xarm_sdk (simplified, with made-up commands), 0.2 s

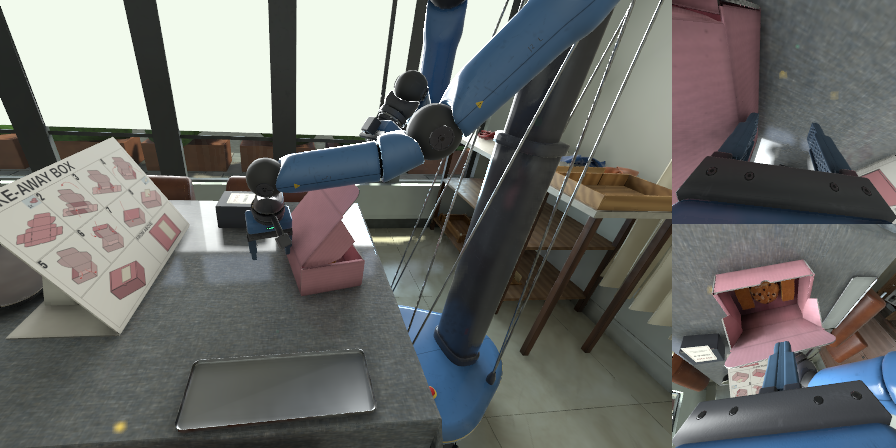R 360 -9 255, 57 20 -80, -15 98 14, 0. L 574 6 63, -4 -31 -95, 100 4 -5, 69. Base. Camera 626 643 489, -28 -83 -48, -96 28 7
right.set_servo_cartesian([360.1, -8.5, 254.9, 170.3, 36.1, -177.1])
right.set_gripper_position(0)
left.set_servo_cartesian([573.5, 5.7, 62.9, -177.0, 18.0, 93.0])
left.set_gripper_position(624)
base.move(0.0, 0.0, 0.0)

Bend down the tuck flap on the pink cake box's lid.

right.set_servo_cartesian([365.3, -8.0, 256.7, 170.2, 36.1, -177.1])
left.set_servo_cartesian([572.8, 5.8, 62.5, -177.1, 18.0, 93.0])
base.move(-0.1, -0.1, 0.0)
